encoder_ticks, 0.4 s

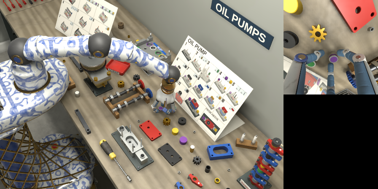R joints 43 72 12 55 -9 60 -143, 538 -343 26, -4 11 -99, -34 93 12, 40, tips 0 -28 147, 24 14 147, -24 14 147. Torso joints 583. Base. Camera -96 -1113 1236, 37 55 -74, 84 -55 1
2533,2863,2185,2674,1943,2728,419,40,0,-28,147,24,14,147,-24,14,147,583,0,0,2048

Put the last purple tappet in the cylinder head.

2533,2864,2184,2675,1943,2726,419,27,0,-22,149,17,10,146,-18,10,147,583,0,0,2048
